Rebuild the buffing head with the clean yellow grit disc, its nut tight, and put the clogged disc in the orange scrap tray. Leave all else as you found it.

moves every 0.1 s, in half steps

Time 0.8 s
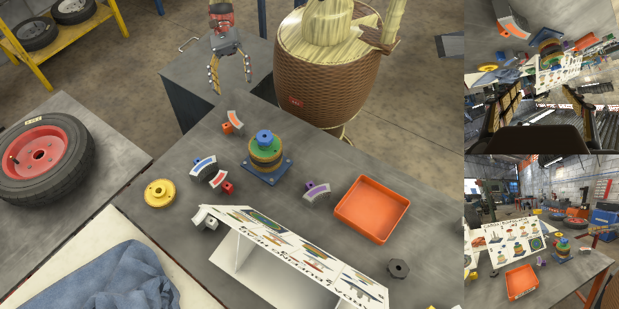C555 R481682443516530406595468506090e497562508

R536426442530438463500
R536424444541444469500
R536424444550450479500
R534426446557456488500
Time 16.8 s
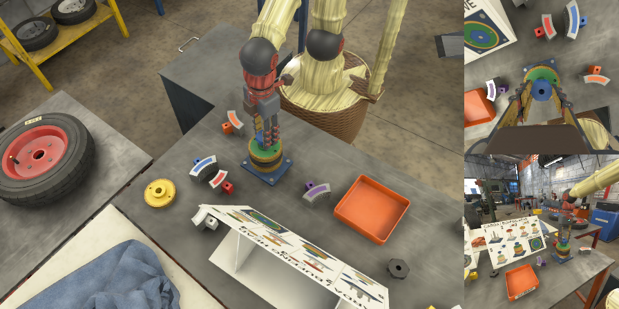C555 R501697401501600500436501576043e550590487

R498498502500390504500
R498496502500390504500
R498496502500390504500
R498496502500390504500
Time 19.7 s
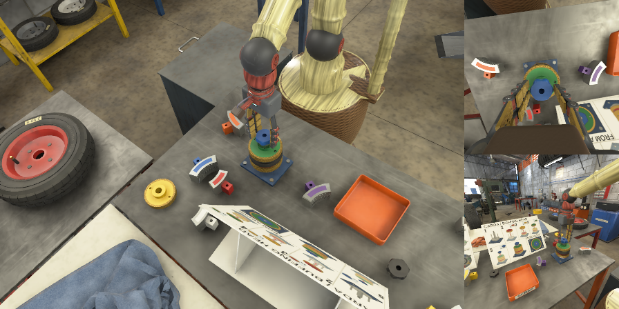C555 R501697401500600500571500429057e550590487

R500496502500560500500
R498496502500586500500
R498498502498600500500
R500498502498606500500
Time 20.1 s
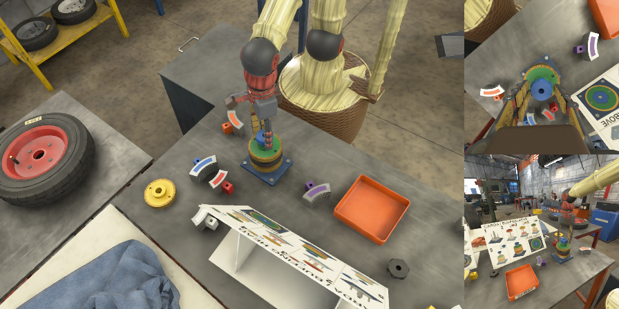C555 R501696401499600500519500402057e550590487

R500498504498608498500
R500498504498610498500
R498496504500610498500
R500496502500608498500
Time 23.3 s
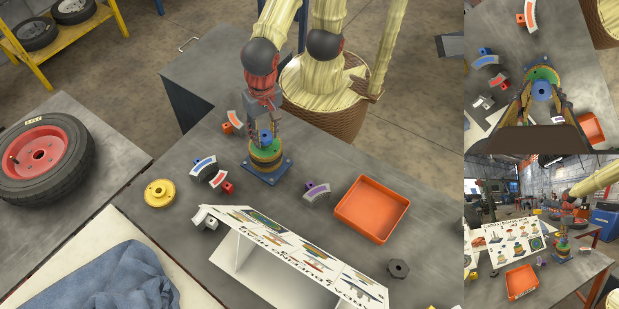C555 R501696401500600500592500540043e550591487

R498498502500398502500
R498498502500392502500
R498498502500390502500
R496498502500388504500
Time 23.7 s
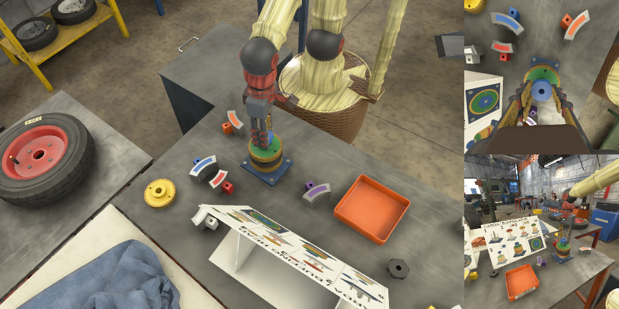C555 R501696401501600500531500595043e550591487

R496498502500388504500
R496498502500390504500
R496498502500390504500
R496498500500390504500
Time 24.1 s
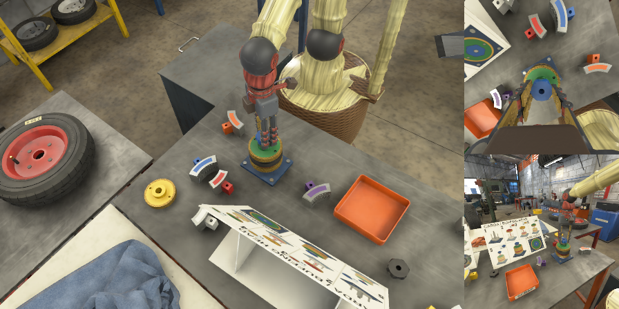C555 R501696401501600500452501588043e550591487

R496498500500390504500
R496496500500388504500
R498496500500388504500
R498496500500390504500
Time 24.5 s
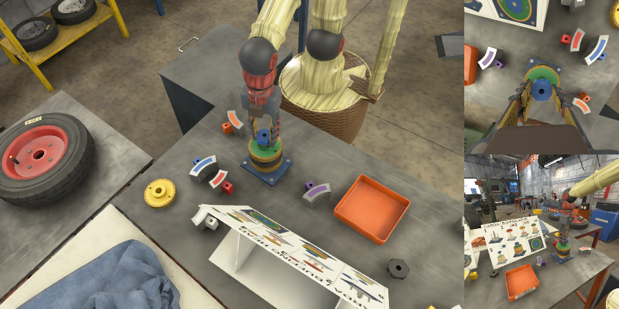C555 R501696402502600500403501526043e550591487

R498496500498390504500
R498496500498388504500
R498496500499388506500
R498496500498390504500
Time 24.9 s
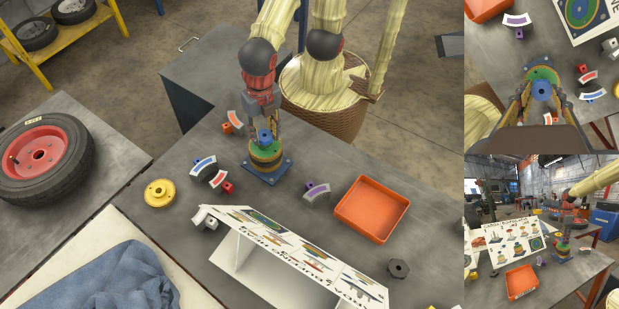C555 R501696402502600501415502448043e549591486

R498496500498390504500
R498496500496390504500
R498496500496390504500
R498496500496388504500
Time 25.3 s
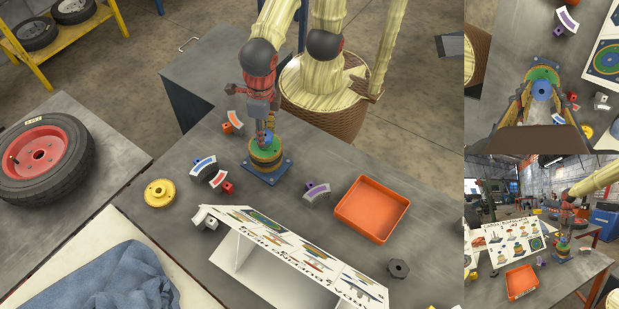C555 R501696401501600501479502402043e550591486

R498496500496388502500
R498496500498390502500
R498496502498396502515
R498496502498424502500
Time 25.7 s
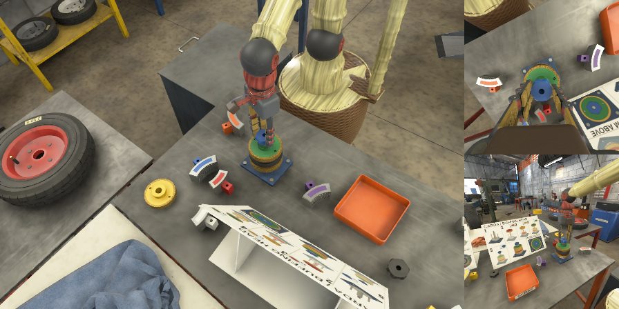C555 R501696401500600501547501412042e550591486

R498496502498456502500
R498496502498480500500
hold
R500496502498498502500
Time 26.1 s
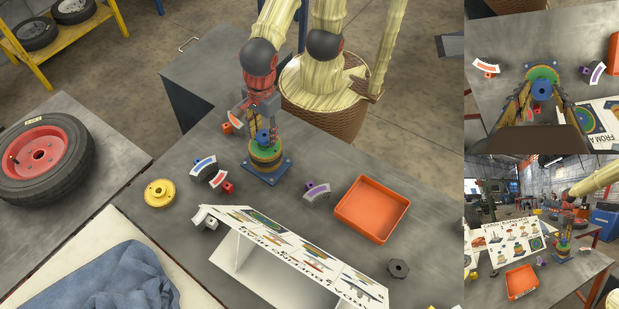C555 R501696401500600501571500429053e550591487

hold
hold
hold
R498498504500530498500
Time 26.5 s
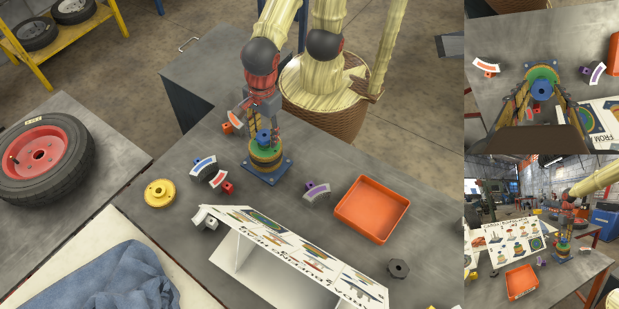C555 R501696401499600500571501430058e550591487

R500498504498562498500
R500496502498588500500
R500496502500602500500
R500496502500608498500
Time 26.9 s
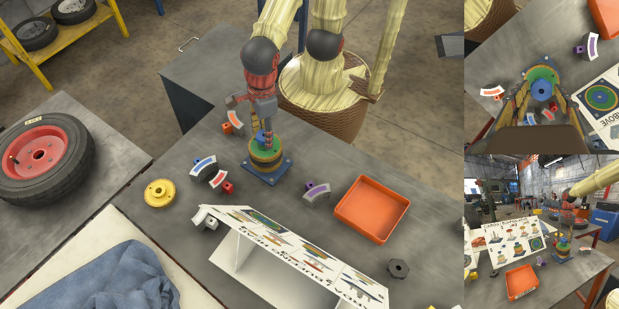C555 R501696401500600500529500404058e550591487

R498498502498608498500
R498496504498608500500
R500496504500608500500
R500498502500608498500
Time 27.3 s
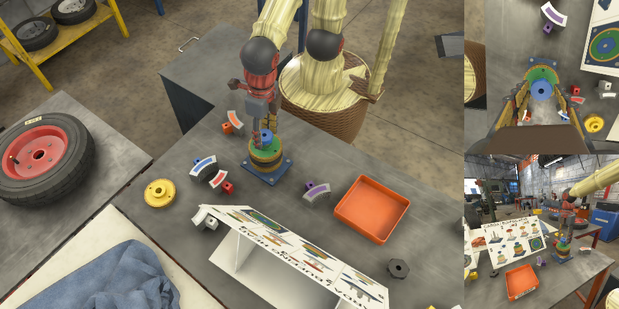C555 R501696401500600500451500413058e550591487

R500498502498610498500
R500498502498610500500
R500496504498608500500
R500496504500608498500
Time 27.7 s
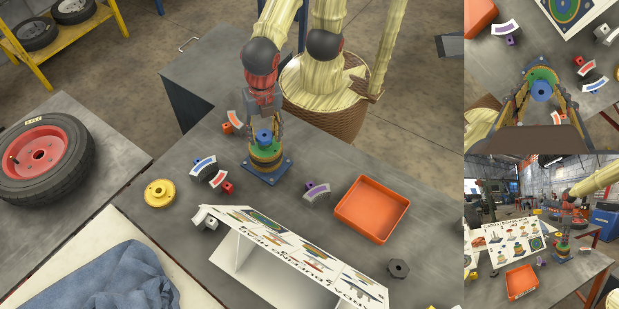C555 R501696401499600500401499485058e550591487

R498496504500608498500
R498498502498608498500
R500498502498608500500
R500496504500610500500
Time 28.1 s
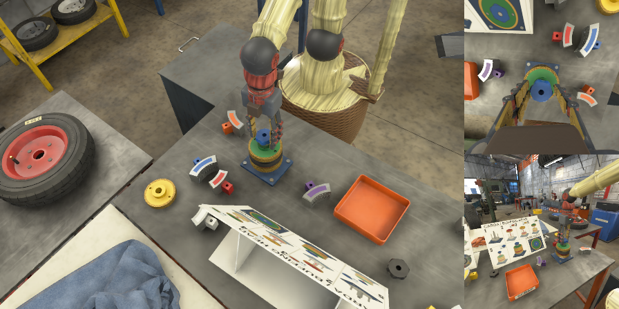C555 R501696401500600500415500553058e550591487

R500496502500610498500
R498498502498608498500
R500498504498608498500
R500496504498608500500
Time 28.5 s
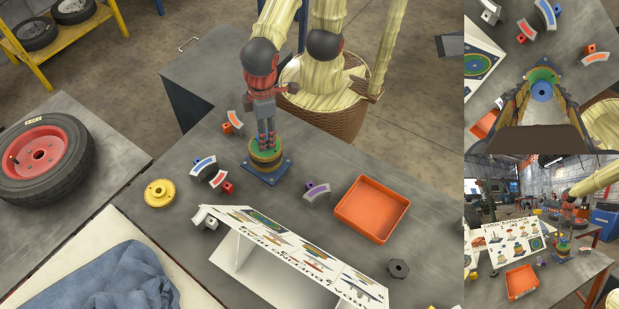C555 R501696401500600500480500598058e550591487

R500496502498608500500
R500498502498608498500
R500498502498610498500
R500496502498610498500
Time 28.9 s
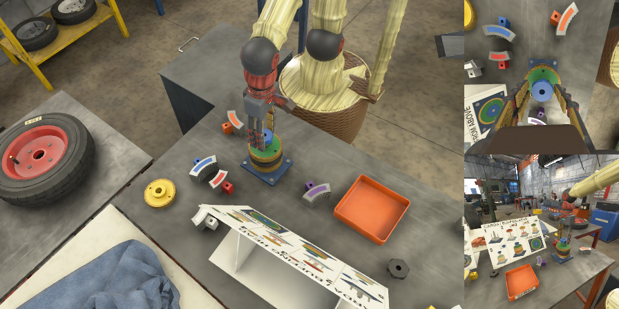C555 R501696401500600500566500575058e550591487

R500496502498602498477
R500496504500574500500
R498498504500542500500
R500498502500518500500
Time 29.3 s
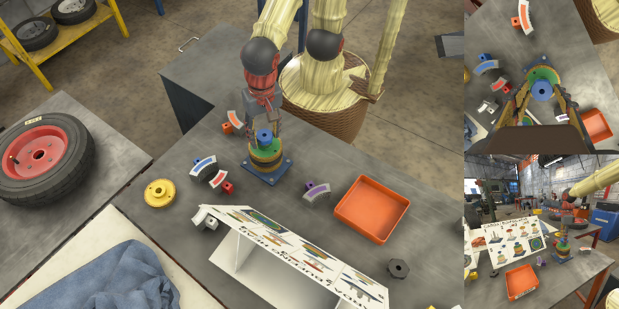C555 R501696401500600500596500529055e550591487

hold
R500496502
hold
hold
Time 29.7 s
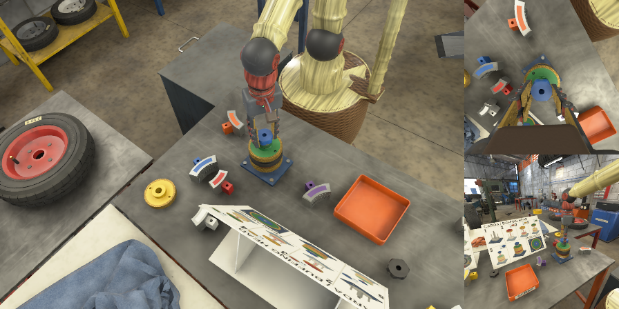C555 R501696401500600501596500526043e550591487

hold
R498496502498470500500
R498496502500438500500
R498496502500412502500
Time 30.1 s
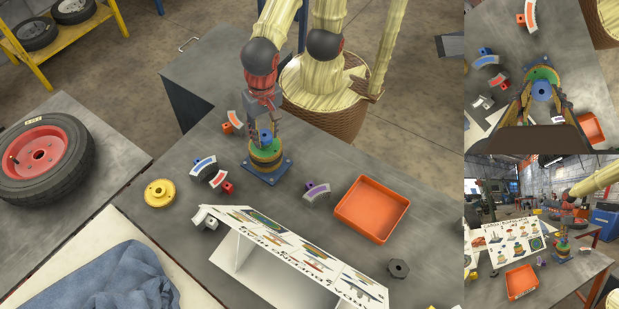C555 R501696401500600500589500546043e550591487

R498496502500398502500
R498496502500390502500
R498496502500388502500
R496496502500390502500
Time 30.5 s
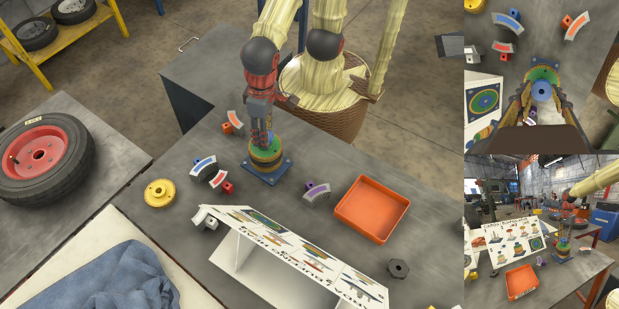C555 R501696401500600500531500595043e550591487

R496496502500390502500
R496496502500388502500
R496496502500388504500
R496496500500390504500
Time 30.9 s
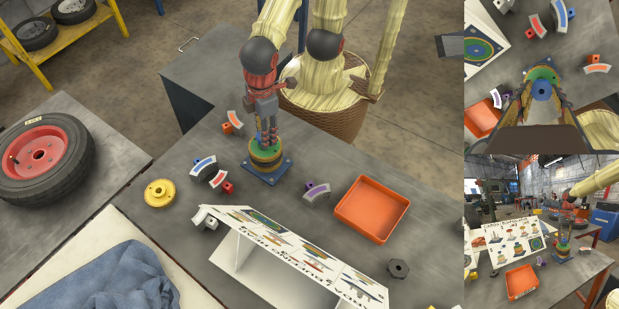C555 R501696401501600500452501588043e550591487

R496496500500390504500
R498496500500390504500
R498496500500388504500
R498496500500388504500
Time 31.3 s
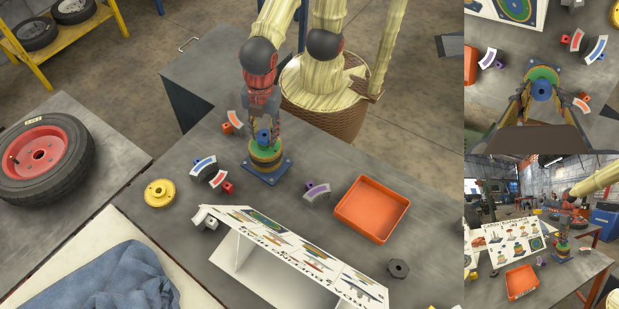C555 R501696402501600500403501526043e550591487

R498496500500390504500
R498496500500390504500
R498496500498388504500
R498496500498388504500
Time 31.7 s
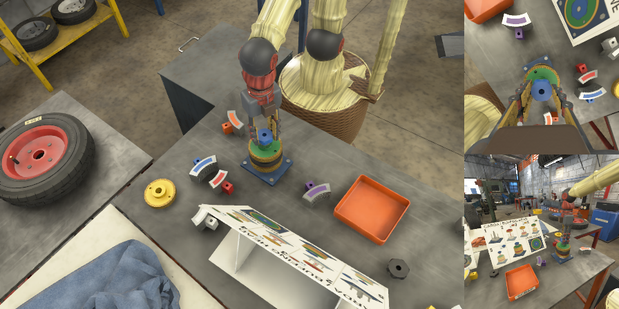C555 R501696402501600501415502448043e550591487

R498496500498390504500
R498496500498390502500
R498496500498388502500
R498496500498388502500
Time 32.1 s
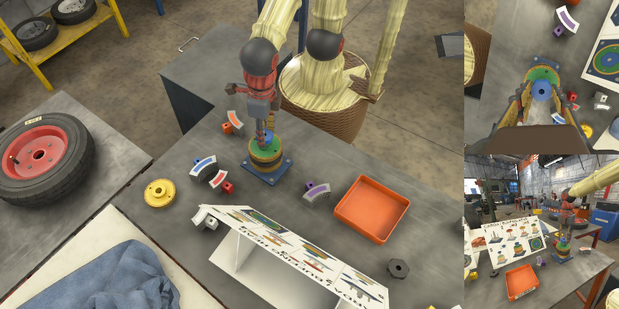C555 R501696401500600501479501402043e550591487

R498496500498390502500
R498496502498390502500
R498496502498394502515
R498496502498422502500
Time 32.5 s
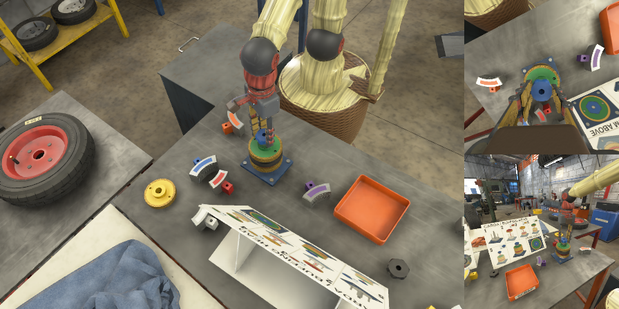C555 R501696401500600501547501412043e550591487

R498496502498456500500
R498496502498480500500
hold
hold
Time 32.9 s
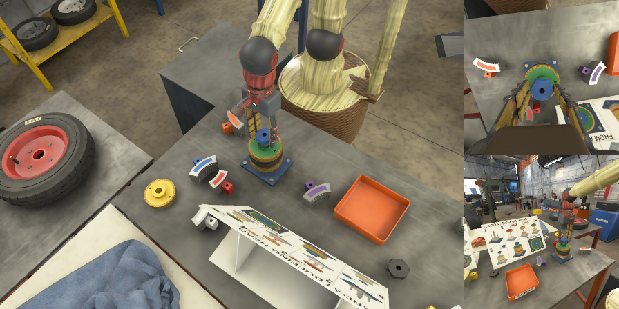C555 R501696401500600500571500430056e550591487

hold
hold
hold
R500496502500530500500
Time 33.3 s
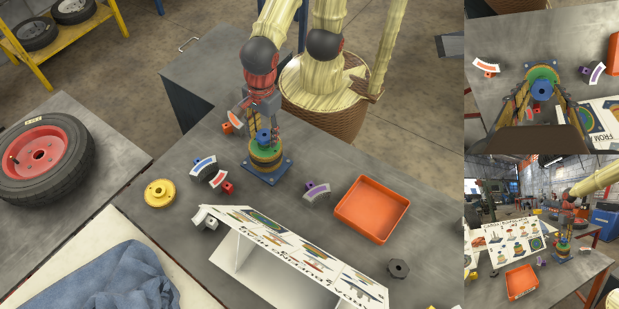C555 R501696401500600500571500430058e550591487

R500496502500562500500
R500496502500586500500
R500498504498600500500
R498498504498608498500
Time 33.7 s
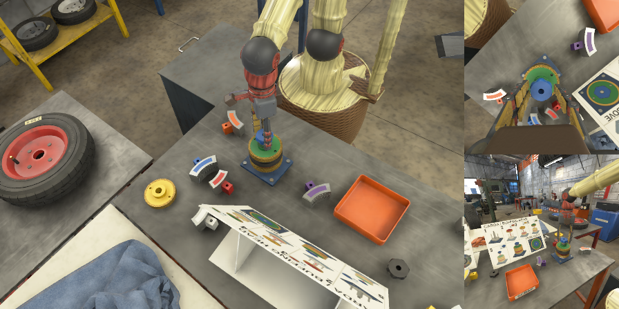C555 R501696401499600500510500401058e550591487

R498498504498610498500
R498496502500610498500
R500496502500608500500
R500496502498608500500
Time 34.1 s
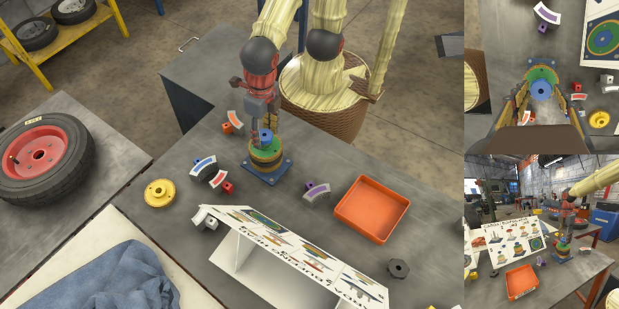C555 R501696401500600500435500424058e550591487

R500498502498608500500
R500498504498608498500
R500498504500608498500
R500496504500610498500
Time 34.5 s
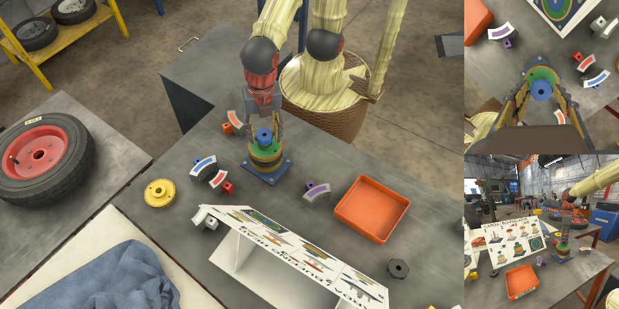C555 R501696401500600500400500495058e550591487

R500496502498610498500
R500496502498608500500
R498498504500608500500
R498498502498608498500
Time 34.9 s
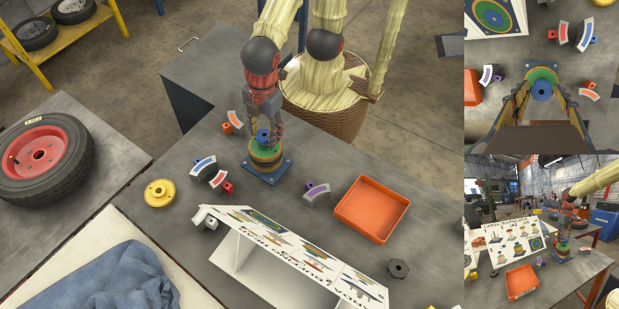C555 R501696401499600500421499561058e550591487

R498498502498608498500
R500496504498610498500
R502496504500610498500e495494492
R500496504500608498500
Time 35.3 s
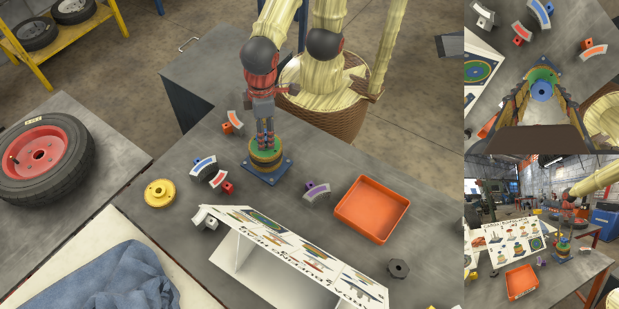C555 R501696401500600500491500600058e550591487

R500498502498608500500
R500500502498608500500
R500496502498608498500
R498494502498608498500
